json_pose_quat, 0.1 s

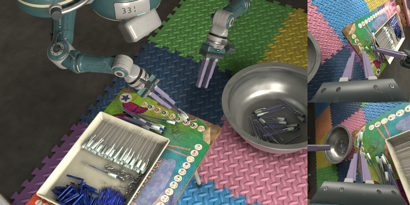R 414 49 394, 20 60 -77, 39 -77 -51, 9. L 384 174 422, 42 -42 -80, 17 -83 53, 20. Camera 1512 -223 1709, -64 13 -76, 25 97 -5
{"right": {"position": [0.414, 0.049, 0.394], "rotation": [0.299, -0.928, -0.157, -0.157], "gripper": 0.009}, "left": {"position": [0.384, 0.174, 0.422], "rotation": [0.253, 0.939, 0.143, 0.184], "gripper": 0.020}}

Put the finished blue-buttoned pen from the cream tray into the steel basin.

{"right": {"position": [0.396, 0.092, 0.393], "rotation": [0.347, -0.921, -0.109, -0.139], "gripper": 0.007}, "left": {"position": [0.397, 0.161, 0.424], "rotation": [0.286, 0.918, 0.188, 0.199]}}
